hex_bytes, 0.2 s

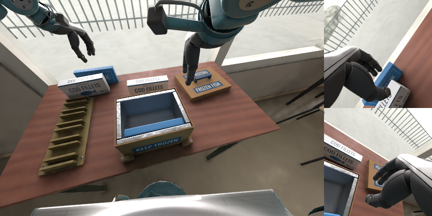R 73 185 255, 0 100 0, 9 0 100, 37, tips 15 21 125, 22 73 126, 4 72 126. L -309 230 445, 0 100 -1, -7 -1 -100, 41, tips 15 -19 124, 21 -75 125, 4 -75 125. Base. Head -4 53. Camera 459, 0 80 60, 100 0 0

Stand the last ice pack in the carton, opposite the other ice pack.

6499538018018066A99E880080080080080080080080080069B66C8AC8107FC688922800800800800800800800800800800800800800800
